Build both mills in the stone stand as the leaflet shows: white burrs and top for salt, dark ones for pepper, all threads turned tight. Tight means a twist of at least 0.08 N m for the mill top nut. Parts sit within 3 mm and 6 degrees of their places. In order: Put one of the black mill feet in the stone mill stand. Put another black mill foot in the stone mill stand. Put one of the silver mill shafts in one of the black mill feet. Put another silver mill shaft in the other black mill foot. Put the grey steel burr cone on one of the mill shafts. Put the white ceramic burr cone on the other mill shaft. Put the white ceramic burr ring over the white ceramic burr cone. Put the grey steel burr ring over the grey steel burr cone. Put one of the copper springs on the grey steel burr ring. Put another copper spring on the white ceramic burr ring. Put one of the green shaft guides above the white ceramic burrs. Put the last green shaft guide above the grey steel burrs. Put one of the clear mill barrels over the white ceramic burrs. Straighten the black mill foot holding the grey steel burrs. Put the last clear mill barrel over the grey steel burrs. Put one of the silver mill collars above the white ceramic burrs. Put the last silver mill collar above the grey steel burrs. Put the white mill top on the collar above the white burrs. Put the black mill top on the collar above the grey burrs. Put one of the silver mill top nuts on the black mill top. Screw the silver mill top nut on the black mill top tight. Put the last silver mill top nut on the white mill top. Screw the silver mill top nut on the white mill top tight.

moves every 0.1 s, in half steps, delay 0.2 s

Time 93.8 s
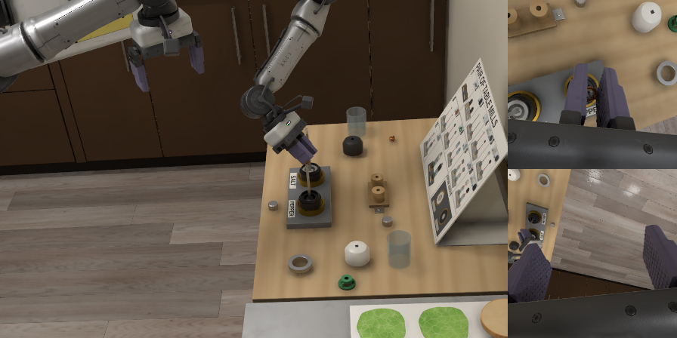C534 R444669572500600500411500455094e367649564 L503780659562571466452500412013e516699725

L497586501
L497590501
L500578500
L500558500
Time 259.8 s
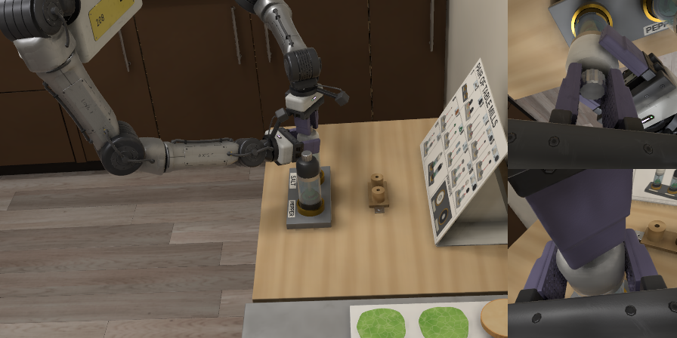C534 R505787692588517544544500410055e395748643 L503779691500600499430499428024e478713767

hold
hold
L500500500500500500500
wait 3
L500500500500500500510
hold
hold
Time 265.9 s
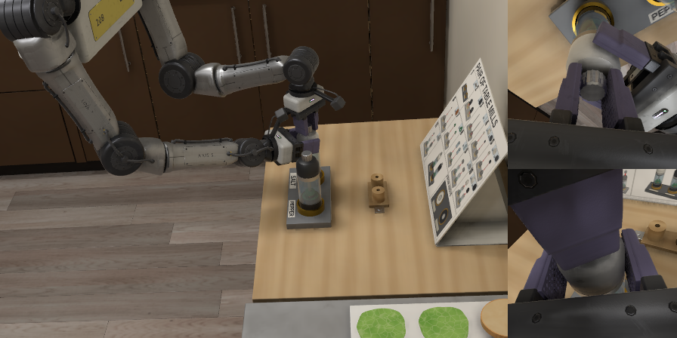C534 R505787692588517544544500410055e395748643 L502779691500600500422500438024e428747723

L500500500500612500500e537498566
L500500500500610500500
L499500502499610502500
L497500501501610503500
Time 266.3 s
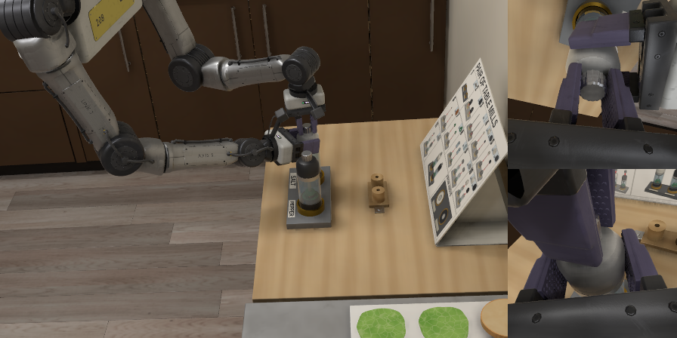C534 R505787692588517544545500410055e394748643 L503779691501600500400501509024e435747736

L497500501502610501500e545484557
L497500501502610501500
L499500502501610503500
L499500502501612503500
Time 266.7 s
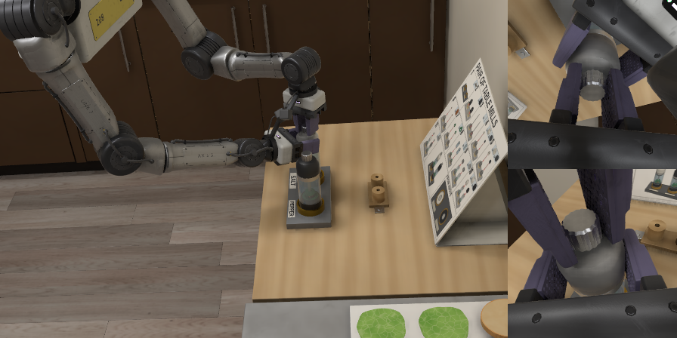C534 R505787692588517544545500410055e394748643 L503779691501600500436501577024e443744748

L499500502502612501500
L497500503502610501500
L498500504502610501500
L498500504503610499500
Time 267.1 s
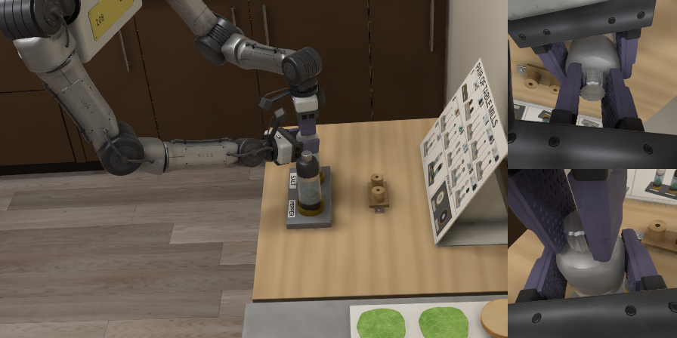C534 R505787693588517544545499411055e394748643 L503779691500600499510501600024e452739756

L499500502503610499500
L499500502503610499500
L501500503502612501500
L500500504502610501500
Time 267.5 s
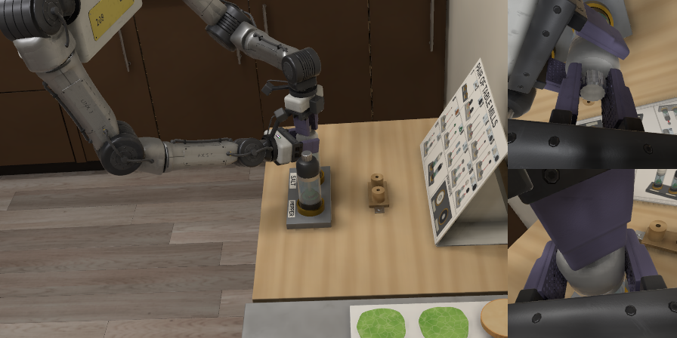C534 R505787693588517544545499411055e394748643 L502779691500600499577500564024e460733762

L500500504501610498500
L499500502501610498500
L501500503500612500500
L502500501500610500500
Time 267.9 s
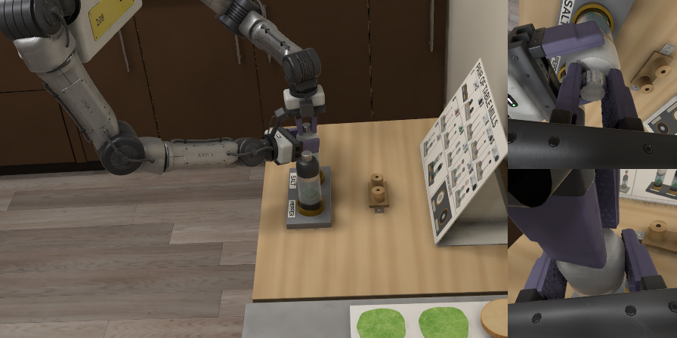C534 R505787693588517544545499411055e395748643 L502779691500600499600500491024e467726765

L501500503500610500500
L500500500501610498500
L502500501501612498500
L502500501502612501500
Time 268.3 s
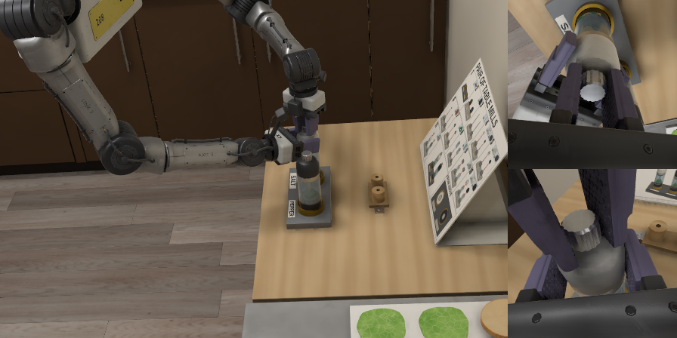C534 R505787693588518544545499411055e395748643 L502779691500600499564499423024e473720767

L502500501502610501500
L499500502500610500500
L499500502500610500500
L500500500500610500500
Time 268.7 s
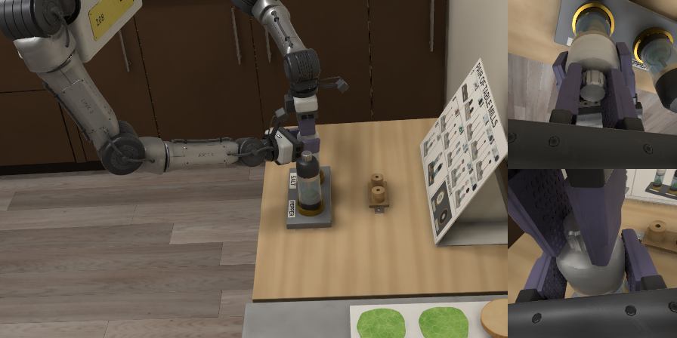C534 R505787693588518544545500410055e395748643 L502779691500600500490500400024e478714767

L502500501501596498500
L500500500501556498500
hold
hold
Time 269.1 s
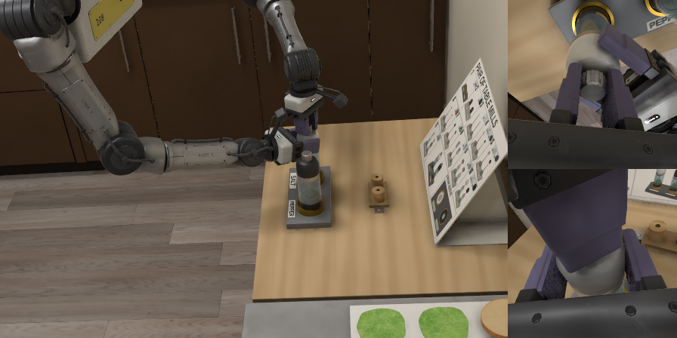C534 R505787693588517544545500410055e395748643 L502779692500600500428500431024e481709767

L501500498500500500510
hold
hold
L500500500
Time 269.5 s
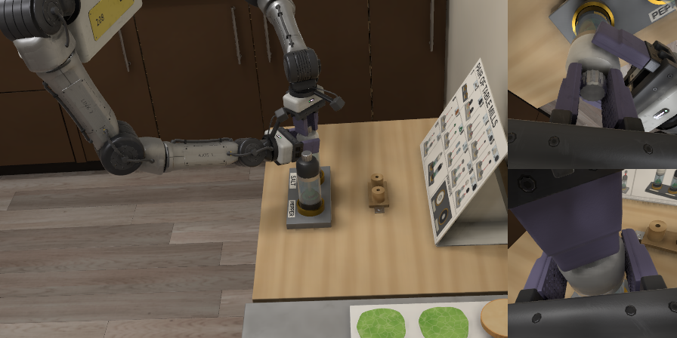C534 R505787693588517544544500410055e395748643 L502779692500600500426500433026e481709767

L500500500500498500500
L501500498500486500500
L500500496500470500500
L500500496500440500500
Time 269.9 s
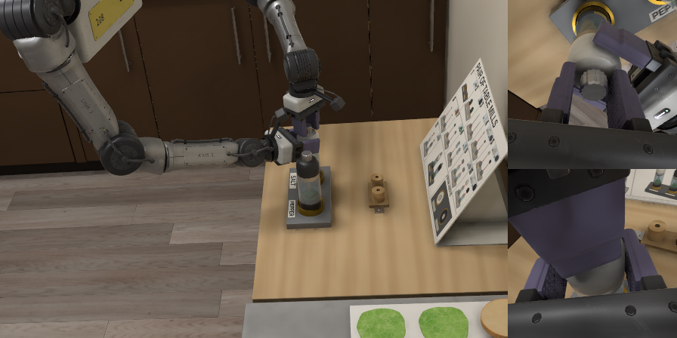C534 R505787693588517544544500410055e395748643 L502779692500600500428500431034e481710767

L498500499500410500500
L500500500500392500500
L500500500500386500500
L501500498500386500500
